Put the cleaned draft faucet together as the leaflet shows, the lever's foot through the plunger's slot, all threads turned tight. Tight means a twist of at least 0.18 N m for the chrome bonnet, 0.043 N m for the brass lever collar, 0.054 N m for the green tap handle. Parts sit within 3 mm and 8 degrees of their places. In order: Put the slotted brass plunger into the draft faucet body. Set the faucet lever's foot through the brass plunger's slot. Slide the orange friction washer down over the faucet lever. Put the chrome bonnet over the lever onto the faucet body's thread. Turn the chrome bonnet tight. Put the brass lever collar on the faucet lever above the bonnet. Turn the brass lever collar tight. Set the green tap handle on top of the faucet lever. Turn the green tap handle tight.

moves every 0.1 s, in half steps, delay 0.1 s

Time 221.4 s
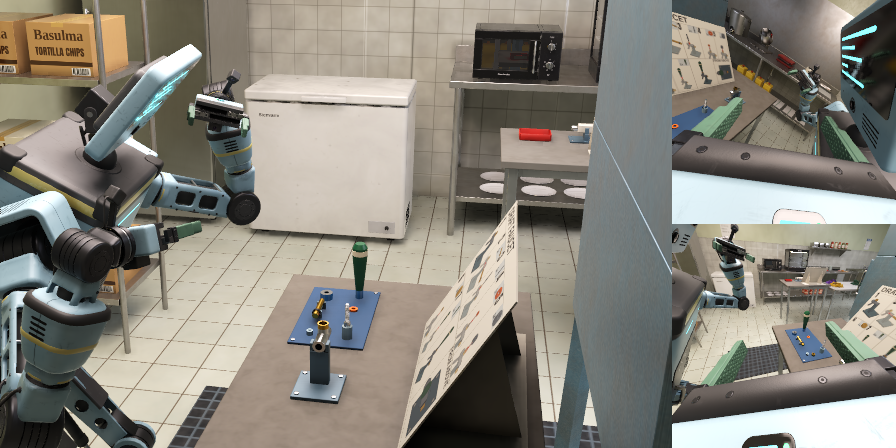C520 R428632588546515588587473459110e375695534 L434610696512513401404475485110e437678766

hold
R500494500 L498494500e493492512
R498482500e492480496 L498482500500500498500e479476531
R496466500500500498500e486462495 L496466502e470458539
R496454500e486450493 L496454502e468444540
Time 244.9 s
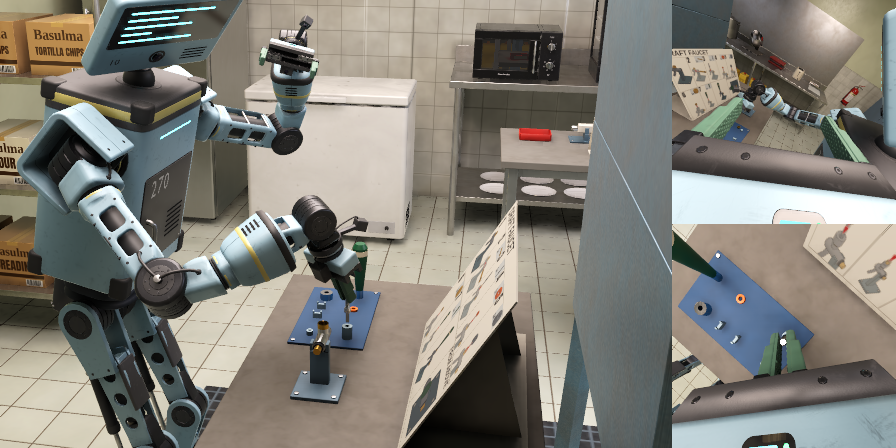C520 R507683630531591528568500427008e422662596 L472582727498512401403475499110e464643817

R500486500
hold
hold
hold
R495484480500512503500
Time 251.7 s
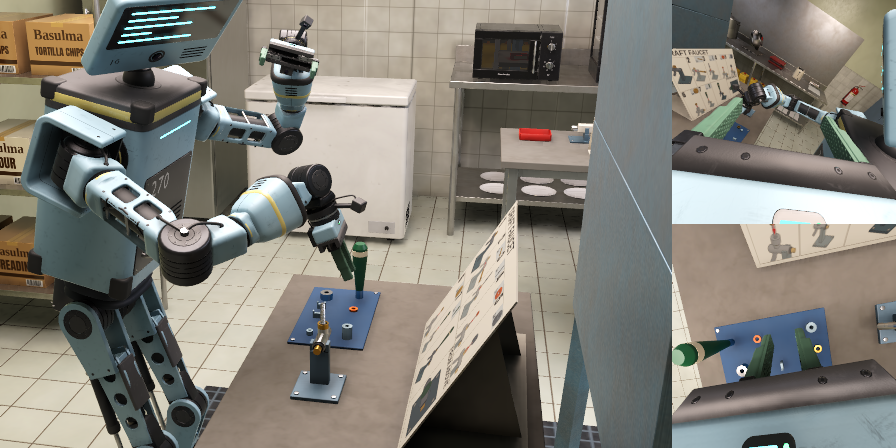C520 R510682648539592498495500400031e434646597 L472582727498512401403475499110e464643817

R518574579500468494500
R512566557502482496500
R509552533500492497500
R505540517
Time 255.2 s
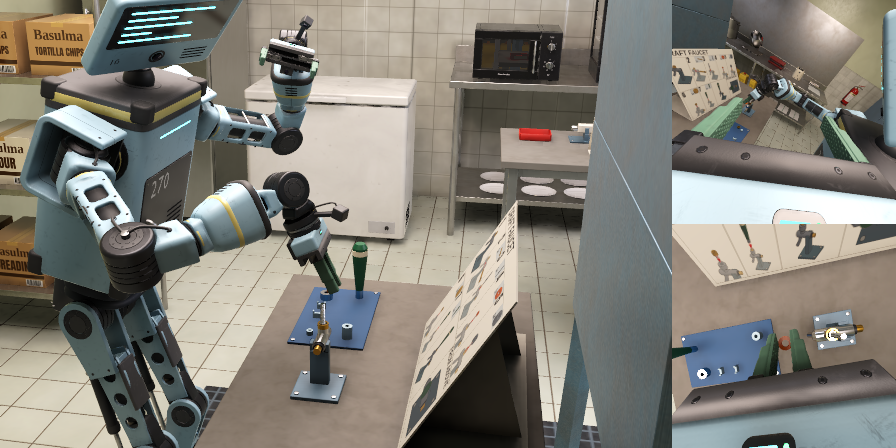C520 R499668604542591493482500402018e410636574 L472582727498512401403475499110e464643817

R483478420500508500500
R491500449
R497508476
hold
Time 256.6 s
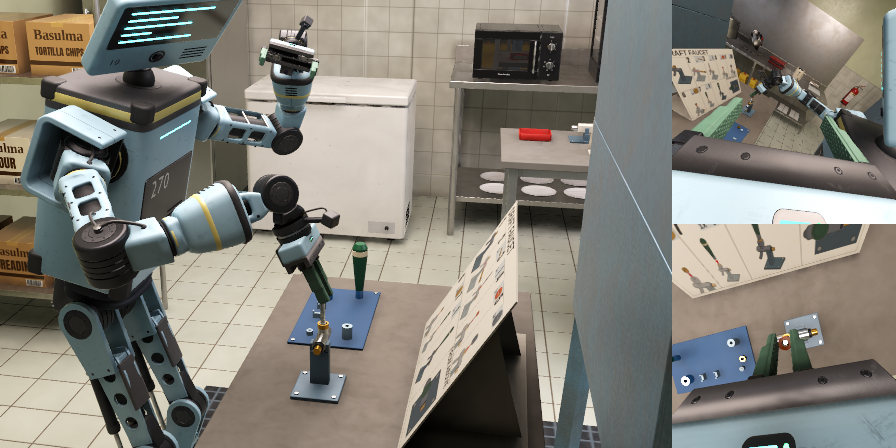C520 R496668591541591491479500402018e403635570 L472582727498512401403475499110e464643817

R500512500
R500512500
R500512500
R500510500
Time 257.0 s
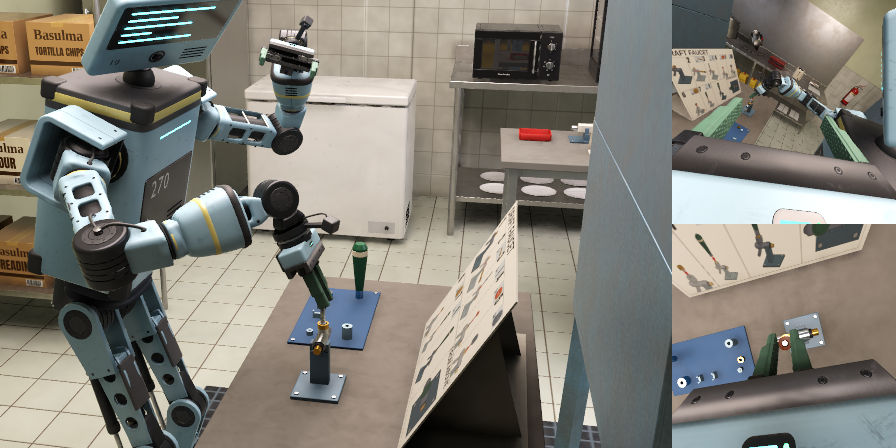C520 R496670591541591491479499402018e403636570 L472582727498512401403475499110e464643817

R500510500
R500512500
R500512500
R500512500
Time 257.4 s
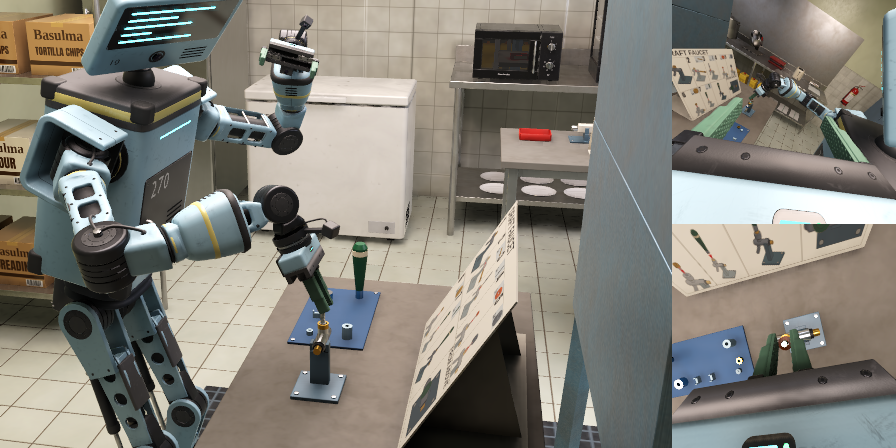C520 R496673591541591491479500402018e402636570 L472582727498512401403475499110e464643817

R500512500
R500510500
R500510500
R500512500
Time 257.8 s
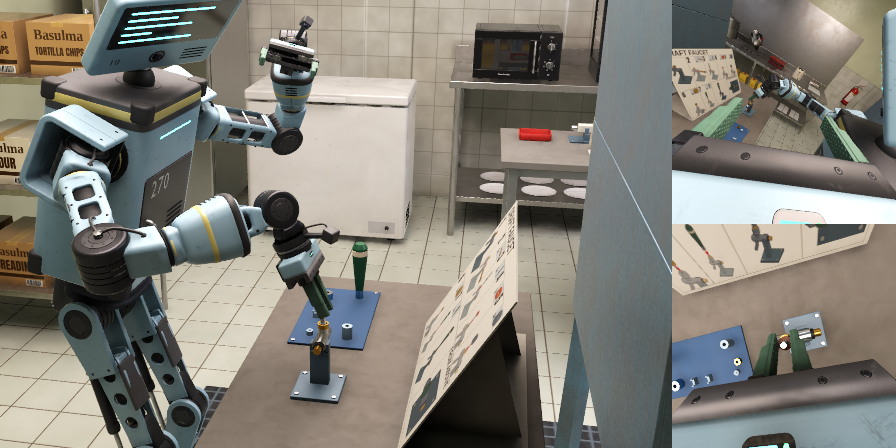C520 R496675591541591491479500402018e402637570 L472582727498512401403475499110e464643817

R500512500
R501512501
R501512501
R500512500
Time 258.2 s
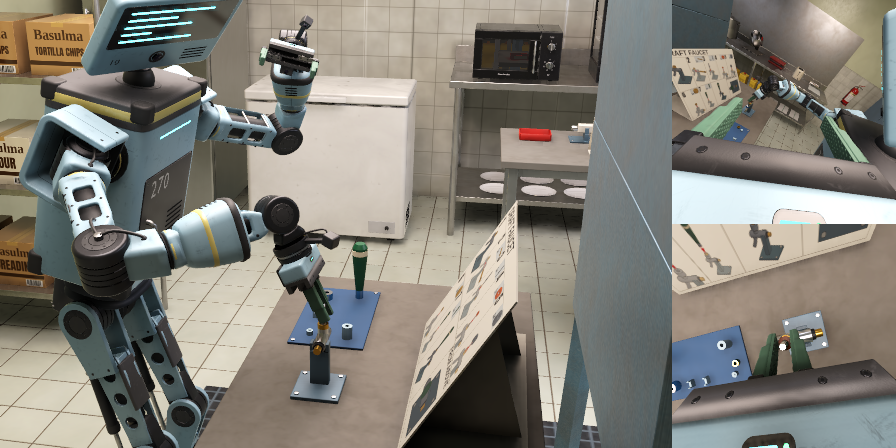C520 R496678591541591491479500402018e402638571 L472582727498512401403475499110e464643817

R500508500
R500504500
hold
hold
R500500500
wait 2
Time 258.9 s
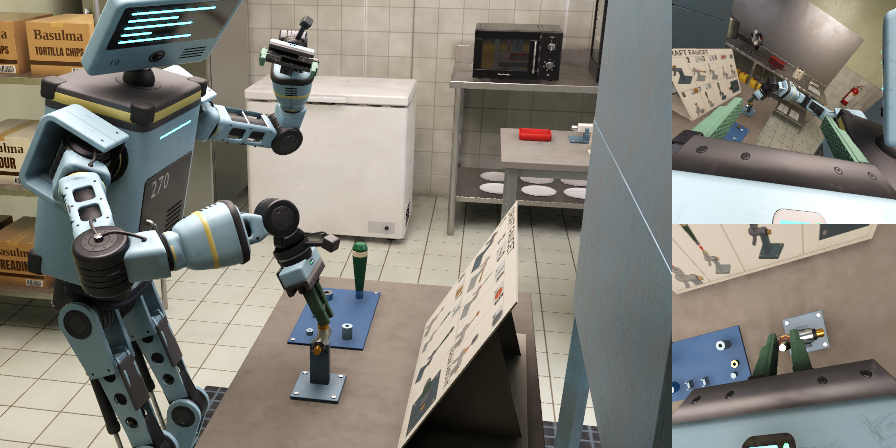C520 R496678591541591491479500402018e402639571 L472582727498512401403475499110e464643817

hold
R500500500500500500514
hold
hold
hold
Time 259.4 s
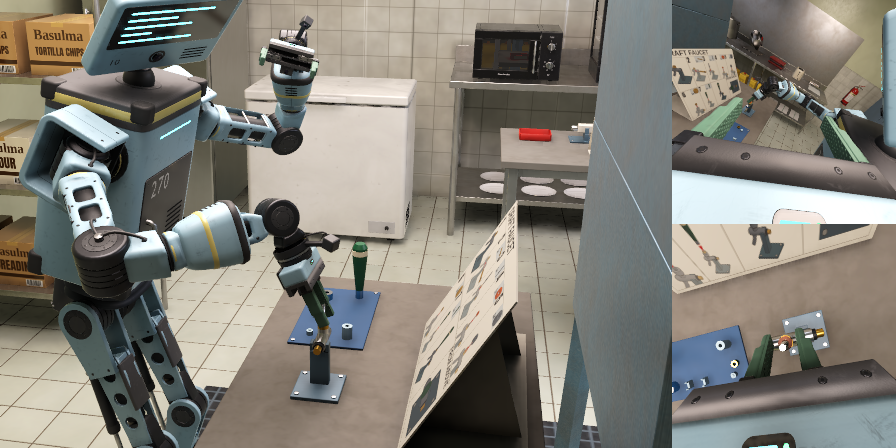C520 R496678591541591491479500402032e402639571 L472582727498512401403475499110e464643817

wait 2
R500474503500498500512
R500442506497494500500
R501408524492478500500
R500390547482458501500
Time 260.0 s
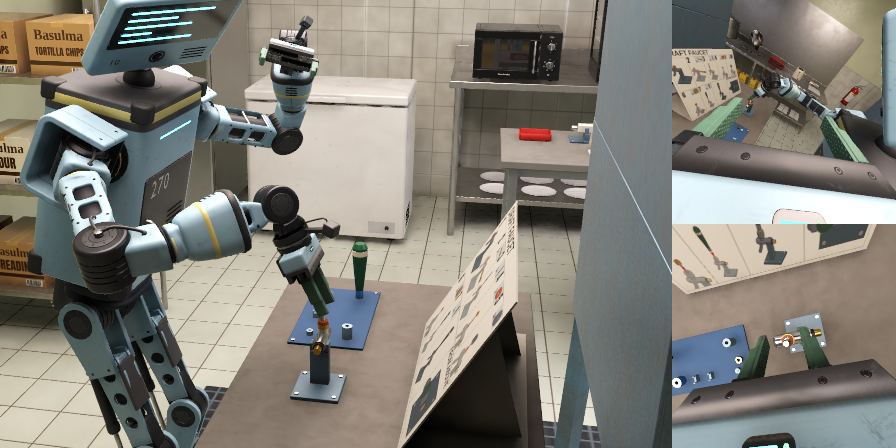C520 R496667594542590491486497401044e404635570 L472582726498512401403475499110e464643817

R499388569470434503500
R501404589463416507500
R500422609459404508500
R500446620457400510500
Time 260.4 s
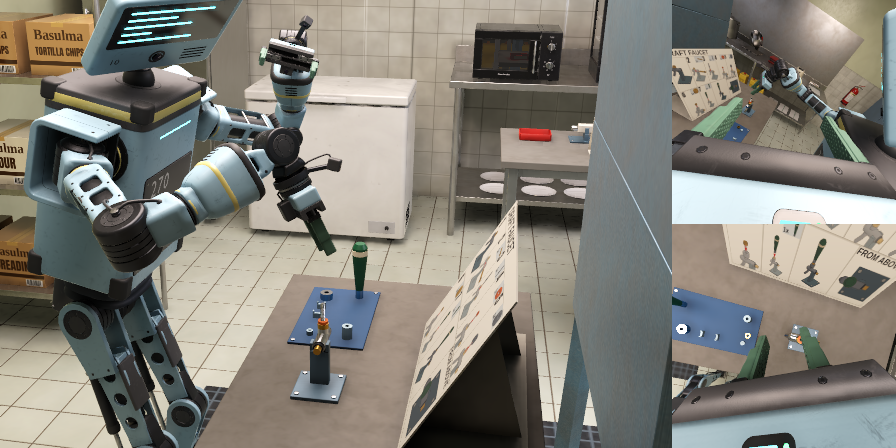C520 R497645612542590493545473415044e416626575 L472582727498512401403475499110e464643817

R499478629456400511500
R498504633457398513500
R497532629463398516500
R497554620465400519500
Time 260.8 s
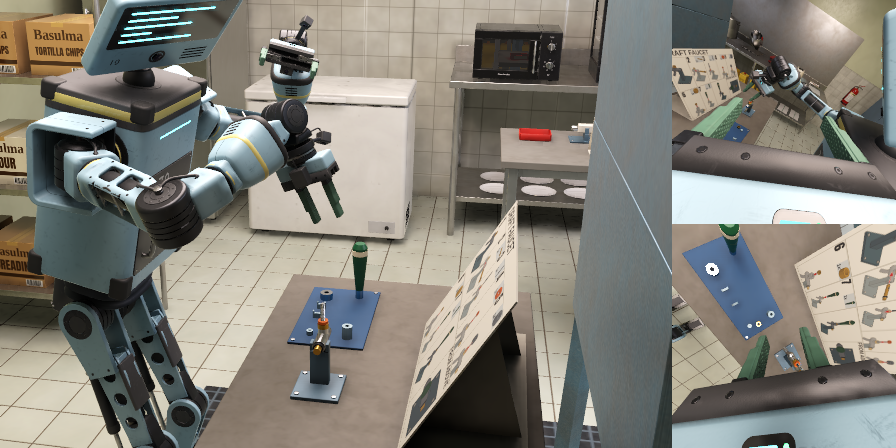C520 R497645641536593496591463481044e432621587 L472582727498512401403475499110e464643817

R497574609468398521500
R495586600471396524500
R494598590475396526500
R494604579481396526500
